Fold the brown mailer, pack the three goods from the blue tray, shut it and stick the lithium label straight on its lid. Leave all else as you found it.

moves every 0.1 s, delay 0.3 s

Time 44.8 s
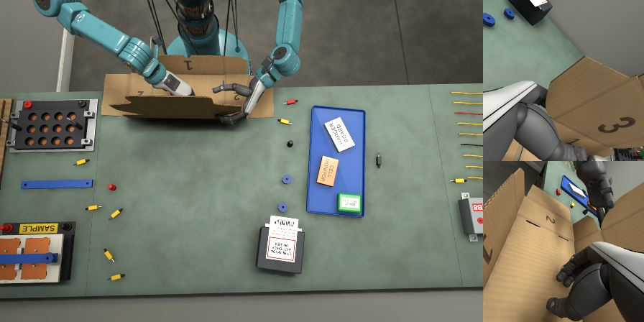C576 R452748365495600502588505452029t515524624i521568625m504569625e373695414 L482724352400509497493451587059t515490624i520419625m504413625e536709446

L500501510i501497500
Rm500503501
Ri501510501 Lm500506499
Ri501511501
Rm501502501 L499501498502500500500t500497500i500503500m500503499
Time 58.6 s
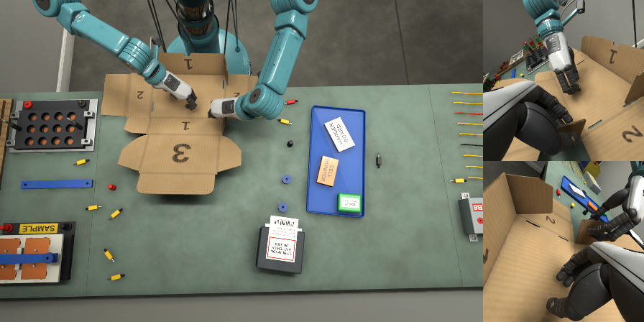C576 R452748365496600502588505453030t515524624i521570625m504570625e373695414 L486736349500598521600499503013t516468624i521440626m504440625e531679402

Rm500499501 Lt500496500m500505500
Lt500499500i500502499m500501500
Lt501495498i500504498m500501498
Ri500507502 Lt501491497i500505497m500502498
Lt501490497m500503498
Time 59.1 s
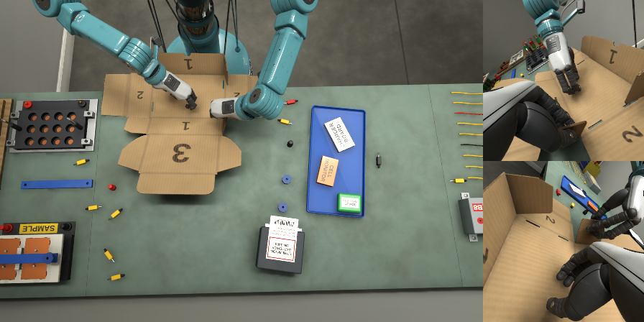C576 R452748365496600502588505453030t515524624i521570625m504570625e373695414 L486736349500598521600499503002t515465624i521448626m504446626e531679402

Ri500507502 Li499506498m501504498
hold
Lm501505498
hold
hold
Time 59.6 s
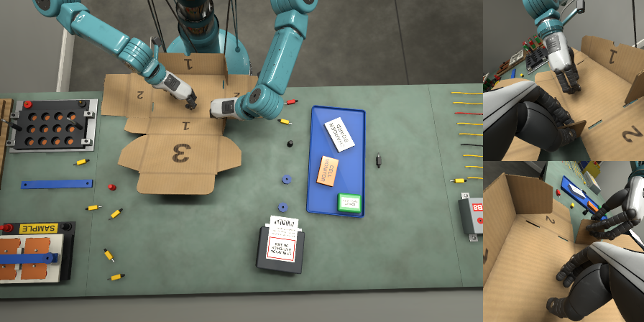C576 R452748365496600502588505453030t515524624i521569626m504569626e373695414 L486736349500598521600499502000t515463624i521450625m504446625e531679402

hold
Ri500507501 L498501503497500500500
Rm500501500 L494502511492500500500
L493505519488500500500
L496509524485500500500t501491497i500505498m500502499
L499512524483500500500e534517535
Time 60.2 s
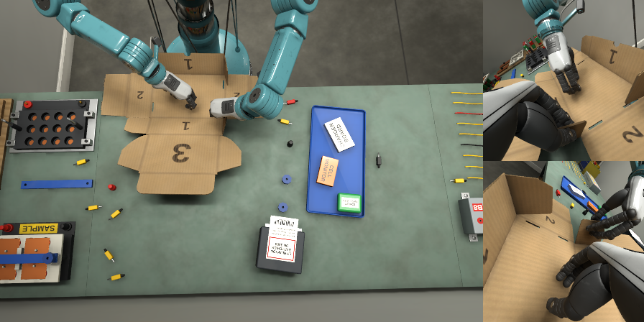C576 R452748365496600502588505453029t515524624i521569626m504569626e373695414 L486736349500598519600499502000t515463624i521450625m505447625e532680403

L501514522481500500500
Ri501507501 L501517519482500501500
Rm500500499 L501519516485500501500
L501519511491500500500
L500519505498500500500
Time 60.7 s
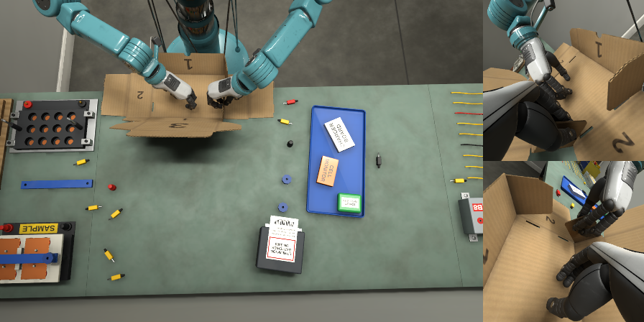C576 R452748365496600502588505453030t515524624i521569626m504569626e373695414 L484739359501600491600500503000t515463624i521450625m505448624e548689419

L500517500
Rm500500501 L501516499502500500500
L501513499
L501509500t503491498
hold
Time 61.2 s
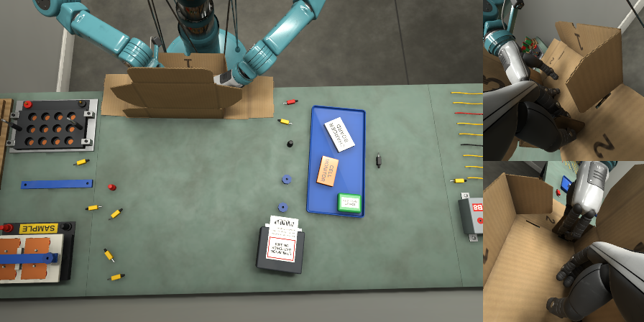C576 R452748365496600502588505452030t515524624i521569625m504569625e373695414 L484747363500597478600501503000t515463624i521450625m505448624e551693427

hold
R498489507503501504500
R498470512504503506500
R501459514503504506500i500499500
R502463516503505504500i500495499
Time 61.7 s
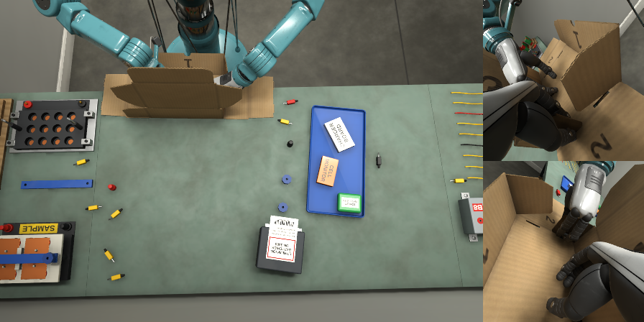C576 R452748365495600503588506452031t515524624i521571626m504569626e373695414 L484748363499598478600501503000t515464624i521451625m505448624e551694427

R502475514503509498500i499494499
R502487512503513492500 Lt503490496i499504498m499500500
R503495512503515489500
R504497512502515489500i500499500
R505497513502516489500
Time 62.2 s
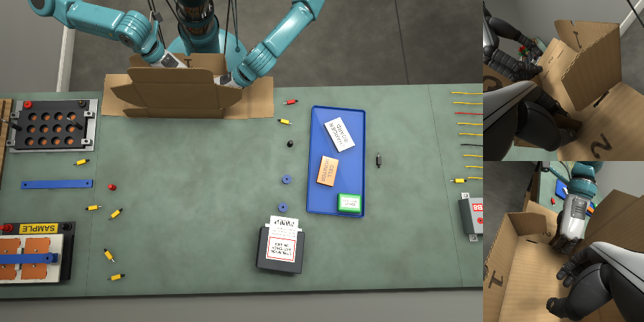C576 R452731374495599509580510441030t515524624i521570626m504569626e371693414 L484748363499598478600501503000t515464624i521451625m504448624e551694427

R505498514501516489500
R505500514501515489500
R506500514502515489500
R506499514502515489500
R506499515501515488500
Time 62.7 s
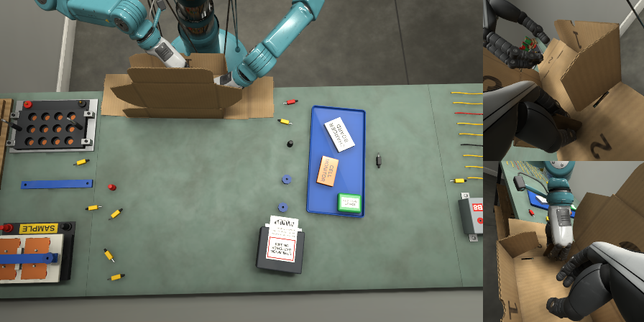C576 R455730381518598510562497421030t515524624i521569626m504569626e368701426 L484748363499598479600501503000t515464624i521451624m504448624e551694427

R505499515501516488500
R505500515502516489500
R506500514502515489500
R507500515501515489500e508510536
R506500515501515489500 Lt504489497i500503499
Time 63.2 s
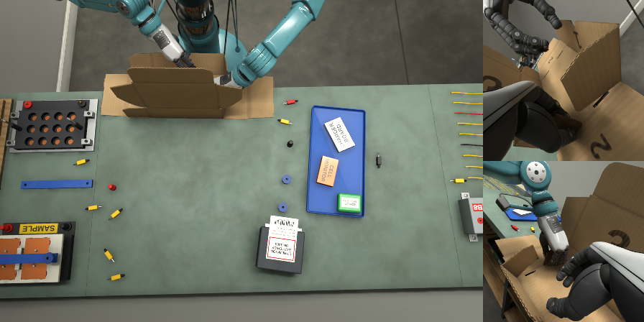C576 R459729389540592505536490407030t515524624i521569626m504569626e369708443 L484748363499598479600501503000t515464624i521451624m504448624e551694427

R505502514501515489500
R504509512501512491500
R503518510501508494500
R502526501501504497500
R501528491
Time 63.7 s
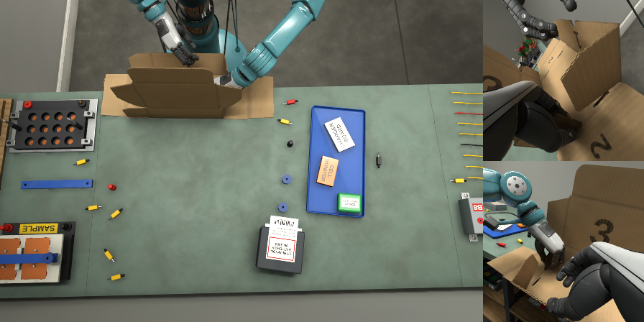C576 R462729396557582494509487401030t515524624i521569626m504569626e374712462 L484748363499598478600501503000t515463624i521451624m504448624e551694427

R500517484503500500500
R500504482507500500500
R500496481509500500500
R500495482509500500500
R500496483510500500500
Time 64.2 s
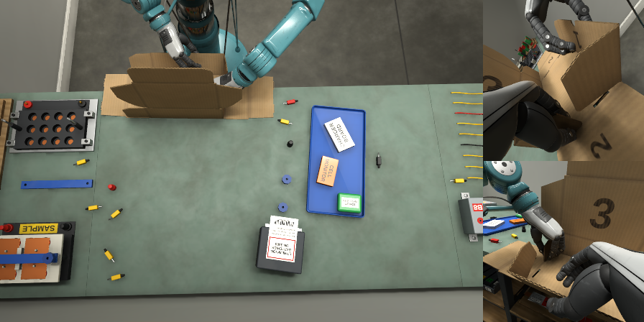C576 R463739393559581495505490401030t515524624i521569626m504569626e375712465 L484748363499598478600501503000t515463624i521451624m504448625e551694427

R500498485510500500500 L501509500499500499500
R500499490507500500500t501501500 L501509501493500499500
L502509503486500499500
R500500498t501502500 L502510504482500499500t501491497i499504498m501502499
R500500499 L502511504481501499500
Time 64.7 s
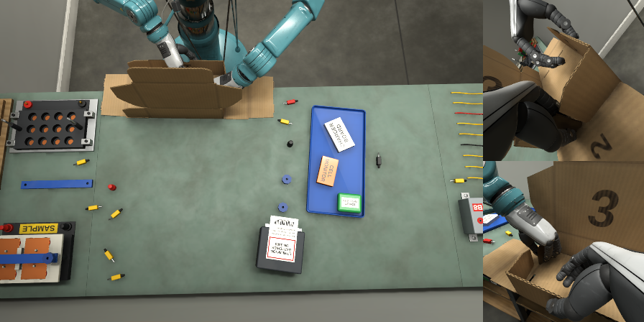C576 R463737385559580509505507400031t514523624i521569626m504569626e377712452 L484748363499597477600501503000t515464624i521451624m504448624e551694427

Rt501503500 L503511503482501499500
L503511502483500499500
Rt501503500 L503510502485500499500
L503511502487500499500
L503511501489500499500
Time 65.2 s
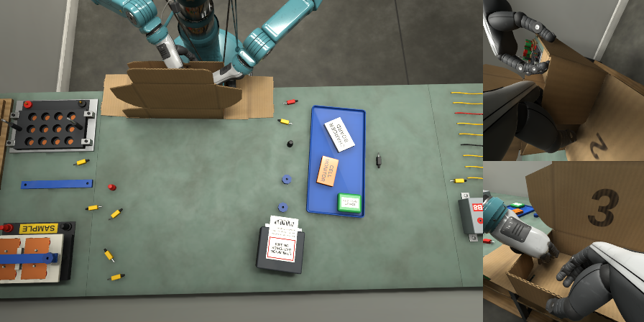C576 R463737385559580510505508400031t515523625i521569626m504569626e377712450 L483748363499585448600502502000t514465624i520452623m505449624e555696437

L503511501491500499500
L503510500495500499500
hold
Rt501502499
Rt501502499
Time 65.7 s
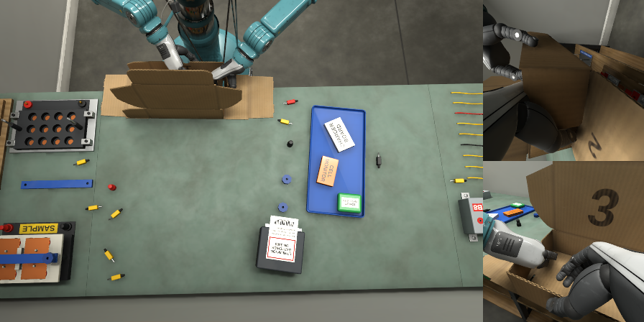C576 R463737385559580510505508400030t515524625i521569626m504569626e377712450 L484748364498572430600503501000t514465624i520452624m505449624e556699447

hold
R493501501e491498500
R481501505499500500500
R469502507499500501500
R461504506499500502500t499499501
R457504503499500503500
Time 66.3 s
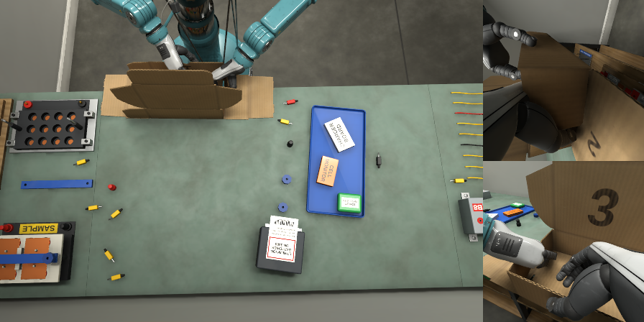C576 R461737386559580509505508400029t516525624i521569626m504569626e374711451 L484748363499572431600503501000t514464624i520451624m505449624e556699446

R454504502500500503500
R454504501500501503500t500499500
R453504500500501503500
R453505500500501504500e461473506
R452505501500500504500e462470506
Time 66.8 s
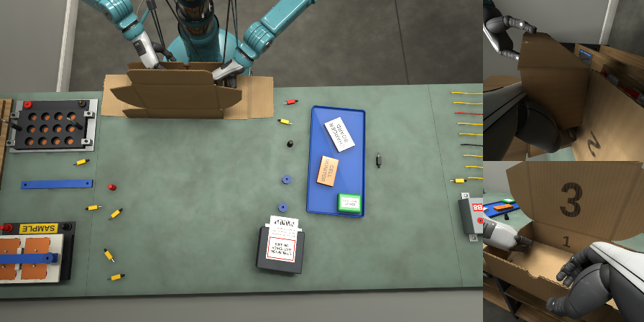C576 R442738388556582508505507400029t515525625i521569626m504569626e358706456 L484748363499572431600503501000t514464624i520451624m505449624e556699446

R459503496500500503500e470473503
R470502488500500502500e482482496
R485501478500501502500e495494486
R499500470
R513500467
